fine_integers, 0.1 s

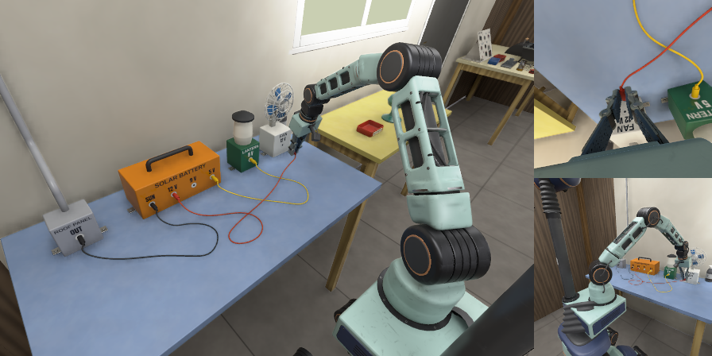R 649 -246 78, 33 -10 -94, 6 99 -9, 11. Base. Camera -9 479 680, 59 -53 -61, -64 -77 6
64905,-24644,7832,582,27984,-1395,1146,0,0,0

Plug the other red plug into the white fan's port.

67684,-25904,6837,-621,27921,-1316,0,8,0,0
